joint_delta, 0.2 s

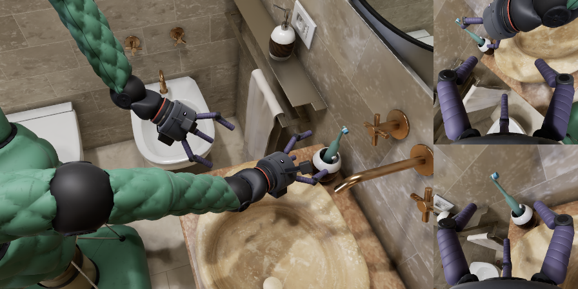R joints 6 34 60 45 146 36 6, 801 -116 176, 93 31 -20, 31 -95 -6, 102. L joints -17 27 26 111 0 -33 151, 585 -52 211, 73 -43 -54, -55 -83 -9, 102. Torso joints 247. Camera 446 -506 893, 16 55 -82, 96 -28 0

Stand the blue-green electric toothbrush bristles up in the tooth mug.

R509424539556497519493500 L500501500499501501499500
